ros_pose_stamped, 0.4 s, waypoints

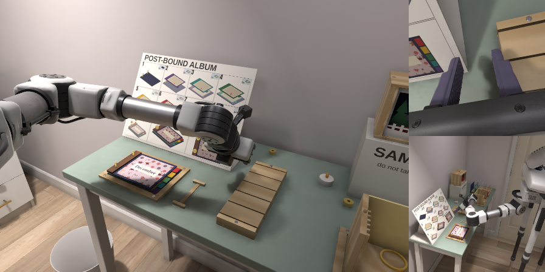R 746 -212 61, 66 -11 -74, -16 -99 0, 36. Base. Camera 131 -333 468, 83 29 -48, 34 -94 1
pose: {position: {x: 0.7463, y: -0.2118, z: 0.0609}, orientation: {x: 0.930, y: -0.077, z: 0.360, w: 0.028}}
gripper: {position: 0.0358}
base: {forward: 0.0000, left: 0.0000, turn_left: 0.000}

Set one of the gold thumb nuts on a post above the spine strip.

pose: {position: {x: 0.8919, y: -0.2844, z: 0.0527}, orientation: {x: 0.930, y: -0.071, z: 0.360, w: 0.030}}
base: {forward: 0.0000, left: -0.0001, turn_left: 0.000}
